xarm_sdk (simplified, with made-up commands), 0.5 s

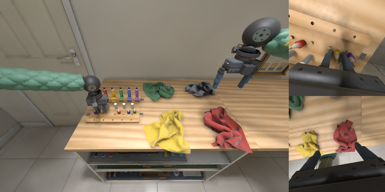R 536 -400 260, 0 0 -100, 0 -100 0, 110. L 611 255 24, 0 0 -100, -4 100 0, 31. Base. Camera 144 -4 532, 77 -2 -64, -3 -100 0
right.set_servo_cartesian([535.9, -399.7, 259.9, 180.0, 0.1, 0.0])
right.set_gripper_position(850)
left.set_servo_cartesian([611.4, 255.4, 23.9, -179.8, -0.1, -177.7])
left.set_gripper_position(243)
base.move(0.0, 0.0, 0.0)

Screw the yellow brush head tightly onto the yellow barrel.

right.set_servo_cartesian([536.4, -399.5, 259.8, 179.9, 0.1, 0.0])
left.set_servo_cartesian([612.0, 255.3, 35.1, -179.9, 0.1, -176.4])
left.set_gripper_position(3)
